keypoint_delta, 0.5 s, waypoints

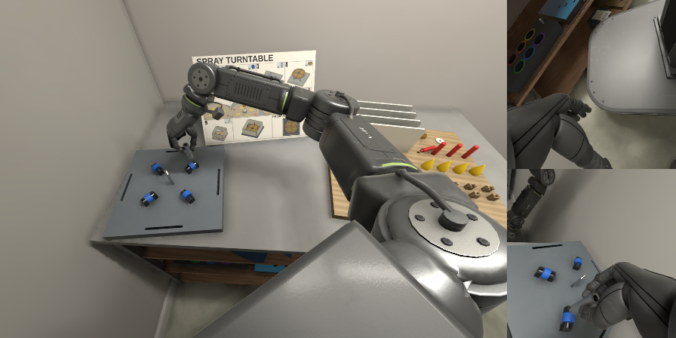R -189 415 401, 1 100 0, -89 0 -45, 9, tips 14 28 104, 20 50 105, 5 49 105, -9 36 48, -18 34 44. L -248 943 -164, -14 89 -44, -27 -46 -84, 81, tips 13 10 103, 18 -89 104, 3 -90 105, -11 -90 102, -24 -88 86. Base. Head -32 52. Camera 1375, 0 79 62, 100 0 0

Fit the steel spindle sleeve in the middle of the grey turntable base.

R434496453488500499507500501t501506498i499497499m500498499r500500500l501500501 L500500500 B500500500
